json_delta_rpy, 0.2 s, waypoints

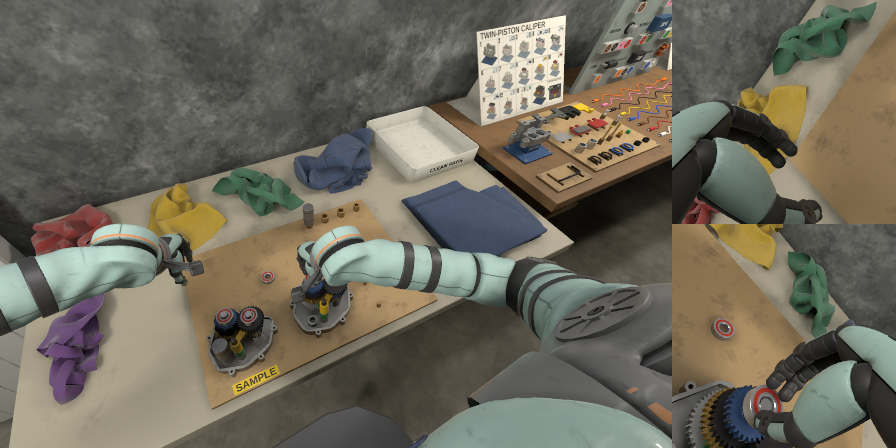R 410 -180 125, 0 0 -100, 100 -2 0, 17, tips 13 24 104, 20 54 105, 5 53 104. L 518 36 161, 1 0 -100, -96 27 -1, 38, tips 12 -14 104, 20 -64 105, 5 -64 105. Base. Camera 75 -39 689, 57 -33 -75, -49 -87 1

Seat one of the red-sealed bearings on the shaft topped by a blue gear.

{"right": {"position": {"x": -0.7, "y": -0.5, "z": -13.1}, "rotation": {"roll": 0.0, "pitch": 0.3, "yaw": 0.8}, "grip": 0.26, "thumb": {"thumb_x": 0.2, "thumb_y": -2.1, "thumb_z": 0.6}, "index": {"index_x": -0.1, "index_y": 0.4, "index_z": 0.2}, "middle": {"middle_x": 0.0, "middle_y": 2.9, "middle_z": 1.9}}, "left": {"position": {"x": 0.9, "y": -0.1, "z": -0.3}, "rotation": {"roll": 0.0, "pitch": 0.1, "yaw": 0.0}, "grip": 0.48, "thumb": {"thumb_x": 0.1, "thumb_y": 0.1, "thumb_z": 0.0}, "index": {"index_x": 0.1, "index_y": -0.3, "index_z": -0.2}, "middle": {"middle_x": 0.0, "middle_y": -0.1, "middle_z": 0.0}}, "base": {"forward": 0.2, "left": -0.1, "turn_left": 0.0}}
